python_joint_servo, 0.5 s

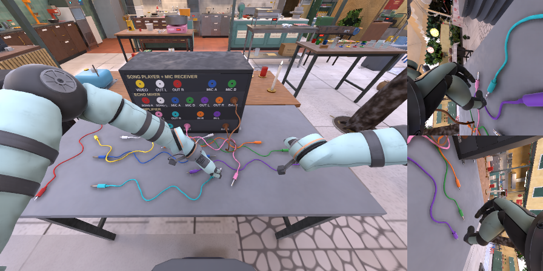R joints 115 81 -122 133 64 -90 106, 478 -333 117, 7 -52 -85, 100 4 6, 14, tips 14 21 90, 14 58 91, 5 37 62. L joints 117 32 -130 96 25 32 1, 456 -45 44, 33 -42 -85, 74 68 -5, 14, tips 14 -21 90, 14 -58 92, 5 -37 63. Torso joints 200. Base. Head 0 35. Camera 175 -1 523, 70 0 -71, 0 -100 0
right.servo_j([2.006, 1.409, -2.136, 2.318, 1.111, -1.570, 1.848])
right.gripper.move(0.014)
right.move_thumb(0.014, 0.021, 0.090)
right.move_index(0.014, 0.058, 0.091)
right.move_middle(0.005, 0.037, 0.062)
left.servo_j([2.035, 0.563, -2.261, 1.671, 0.445, 0.552, 0.026])
left.gripper.move(0.014)
left.move_thumb(0.014, -0.021, 0.090)
left.move_index(0.014, -0.058, 0.092)
left.move_middle(0.005, -0.037, 0.063)
torso.move(0.200)
base.move(0.000, 0.000, 0.000)
head.move(0.000, 0.609)

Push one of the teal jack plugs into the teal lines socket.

right.move_index(0.014, 0.058, 0.092)
right.move_middle(0.005, 0.036, 0.062)
left.servo_j([1.934, 0.527, -2.243, 1.611, 0.440, 0.519, -0.003])
left.move_thumb(0.015, -0.021, 0.090)
left.move_index(0.014, -0.057, 0.092)
head.move(-0.002, 0.608)
